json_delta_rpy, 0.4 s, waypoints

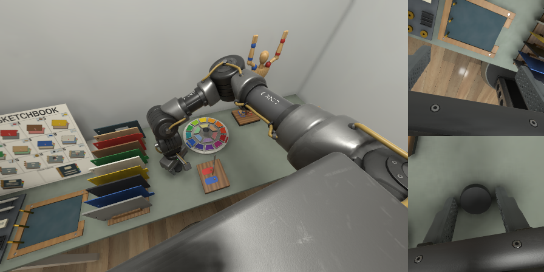R 432 -48 19, 0 0 -100, -53 85 0, 50. L 456 440 310, 0 0 -100, 0 -100 0, 110. Base. Head -25 53. Camera 118 -31 638, 54 -25 -80, -42 -91 0

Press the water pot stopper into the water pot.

{"right": {"position": {"x": -0.6, "y": -0.6, "z": -0.5}, "rotation": {"roll": 0.0, "pitch": -0.1, "yaw": 0.0}, "grip": 0.27}, "left": {"position": {"x": -0.3, "y": 0.0, "z": 0.1}}, "head": {"pan": 0.1, "tilt": 0.0}}
